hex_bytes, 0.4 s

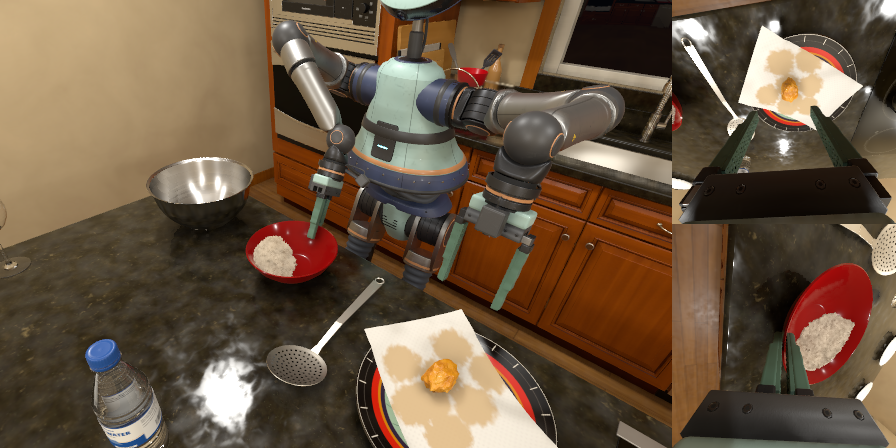R -34 519 738, -25 87 -42, -46 -49 -74, 5. L 219 389 427, -17 97 -17, 73 1 -68, 77. Camera 576, 2 55 83, 100 -4 0

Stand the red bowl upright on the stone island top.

7FF7BC87A800800800FEE7A78AC8868077DD80509A
